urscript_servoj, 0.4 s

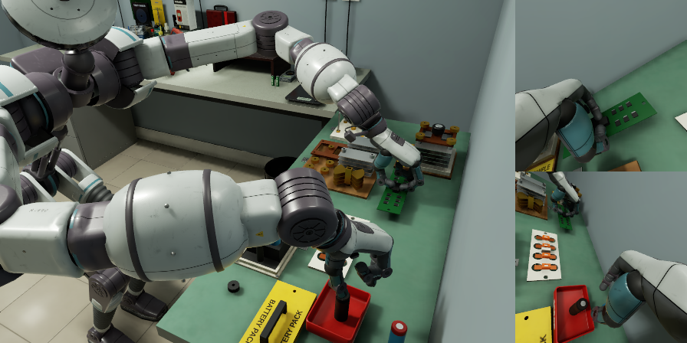R joints 129 39 -89 71 101 -57 -20, 955 -181 115, 4 -2 -100, 65 76 1, 23, tips 21 28 153, 23 88 155, 8 55 93. L joints 136 44 -110 85 64 -50 58, 954 260 31, 6 1 -100, -100 -5 -6, 3, tips 25 -41 133, 28 -72 135, 9 -56 79. Torso joints 267. Base. Camera 1040 -680 674, -40 74 -54, 89 45 -5
servoj([2.2584, 0.6775, -1.5578, 1.2420, 1.7657, -0.9870, -0.3528]) # right
rq_move(206) # right
set_thumb([0.021, 0.028, 0.153]) # right
set_index([0.023, 0.088, 0.155]) # right
set_middle([0.008, 0.055, 0.093]) # right
servoj([2.3740, 0.7622, -1.9270, 1.4794, 1.1136, -0.8725, 1.0090]) # left
rq_move(250) # left
set_thumb([0.025, -0.041, 0.133]) # left
set_index([0.028, -0.072, 0.135]) # left
set_middle([0.009, -0.056, 0.079]) # left
set_torso([0.267])
set_base([0.000, 0.000, 0.0000])

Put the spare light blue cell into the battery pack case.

servoj([2.2097, 0.4841, -1.4611, 0.8116, 1.9118, -1.1144, -0.9960]) # right
set_index([0.022, 0.088, 0.155]) # right
set_middle([0.008, 0.054, 0.093]) # right
servoj([2.3772, 0.7643, -1.9265, 1.4845, 1.1122, -0.8751, 1.0111]) # left
rq_move(255) # left
set_thumb([0.026, -0.047, 0.131]) # left
set_index([0.029, -0.065, 0.131]) # left
set_middle([0.009, -0.055, 0.080]) # left
set_base([0.000, 0.000, 0.0003])
